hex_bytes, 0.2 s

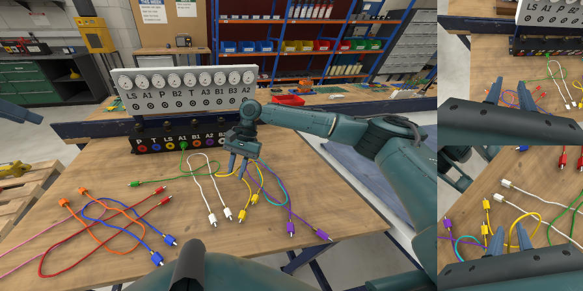R 55 379 316, -20 89 -41, -89 1 46, 26. L -423 154 286, 7 83 55, 99 -1 -12, 32. Base. Camera 455, 0 63 77, 100 0 0

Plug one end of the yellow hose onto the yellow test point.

9076F286C9658D3580C2C800800800800800800B4D800800800
